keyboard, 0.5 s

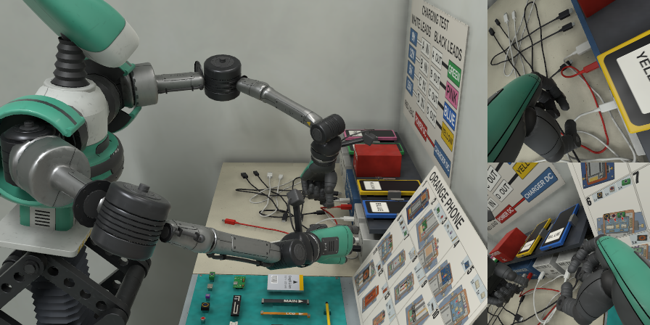R 173 599 1145, 3 29 96, 100 3 -4, 6, tips 17 31 106, 18 62 108, 6 43 74, -10 40 66, -21 39 60. L 189 648 1333, 4 95 -32, 13 -33 -94, 6, tips 17 -32 107, 18 -63 108, 7 -44 74, -10 -40 66, -21 -39 59. Base. Camera 714, -1 36 93, 100 2 0

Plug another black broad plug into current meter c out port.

L> a22 r4 w38 i3 e35 l8
